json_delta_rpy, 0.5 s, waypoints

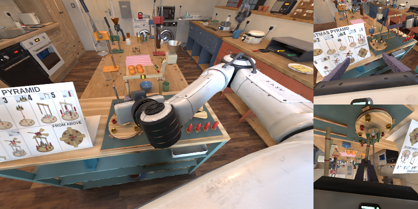R 460 -35 217, 87 14 -48, -9 99 13, 11. L 306 344 262, 65 -51 -57, -54 -83 12, 128. Base. Head -21 47. Camera 145 -29 498, 64 -24 -73, -35 -94 0

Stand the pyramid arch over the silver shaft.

{"right": {"position": {"x": 3.4, "y": 97.6, "z": -10.4}, "rotation": {"roll": -5.3, "pitch": -21.1, "yaw": 1.5}, "grip": 0.00}, "left": {"position": {"x": -0.1, "y": 0.4, "z": -0.5}, "rotation": {"roll": -0.1, "pitch": 0.0, "yaw": 0.0}}}
